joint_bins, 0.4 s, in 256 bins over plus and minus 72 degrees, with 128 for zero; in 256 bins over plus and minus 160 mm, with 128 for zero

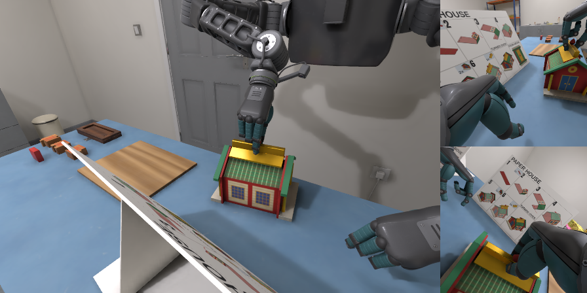R joints 100 26 -111 103 53 -61 83, 569 -21 139, 5 -1 -100, 99 16 5, 1, tips 15 34 124, 16 56 126, 6 45 63, -10 43 56. L joints 58 31 -46 49 97 -75 -34, 647 225 69, -34 -34 -88, -71 71 0, 21, tips 15 -22 124, 16 -73 126, 6 -43 74, -10 -40 66. Torso joints 341. Base. Camera 979 186 397, -69 -53 -48, -59 81 -5

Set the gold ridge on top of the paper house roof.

128 127 126 127 127 130 130 0 128 128 128 128 128 128 128 128 128 128 128 128 128 128 128 128 128 128 128 55 128 128 128 128 128 128 128 128 128 128 128 128 126 128 128 128
